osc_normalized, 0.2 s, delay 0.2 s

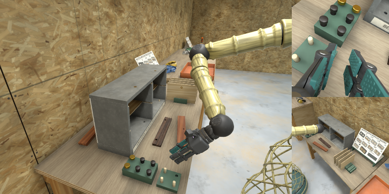R 662 92 97, 70 4 -72, 6 -100 0, 25. Base. Camera 695 654 632, 16 -90 -42, -99 -17 -1

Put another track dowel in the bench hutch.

[-0.045, 0.185, -0.018, -0.006, 0.002, 0.042, 0.56, 0.000, 0.000, 0.000]
